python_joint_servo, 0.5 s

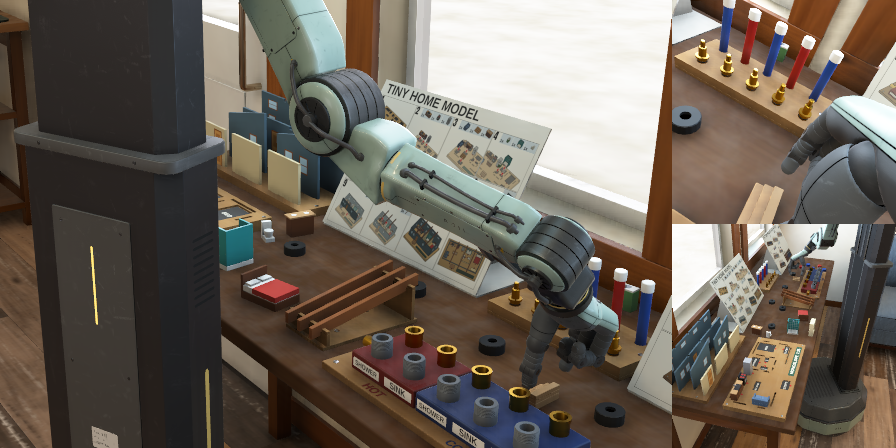R joints 99 28 50 37 -86 -80, 129 -511 35, 6 25 -97, 94 -33 -3, 37, tips 19 18 149, 20 95 150, 8 53 90, -13 48 80. Torso joints 785. Base. Camera -1121 -893 721, 81 46 -36, 50 -87 2
arm.servo_j([1.727, 0.497, 0.864, 0.651, -1.503, -1.397])
arm.gripper.move(0.037)
arm.move_thumb(0.019, 0.018, 0.149)
arm.move_index(0.020, 0.095, 0.150)
arm.move_middle(0.008, 0.053, 0.090)
arm.move_ring(-0.013, 0.048, 0.080)
torso.move(0.785)
base.move(0.000, 0.000, 0.000)

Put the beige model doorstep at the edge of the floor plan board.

arm.servo_j([1.732, 0.528, 0.731, 0.659, -1.420, -1.457])
arm.gripper.move(0.036)
